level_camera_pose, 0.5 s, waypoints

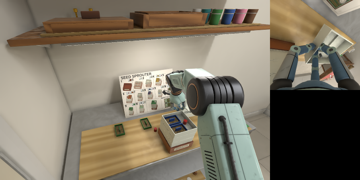R 290 558 606, 32 94 10, 90 -33 28, 0, tips 0 -9 145, 4 4 146, -5 4 146. Base. Head -16 34. Camera 662, 0 56 83, 100 0 0
R572640401532594510590467528000t500500500i500500500m500500500 B500500500 E500500

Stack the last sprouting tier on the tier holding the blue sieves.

R572639401532594510590466528041t500529479i466479464m533480465 B500488500
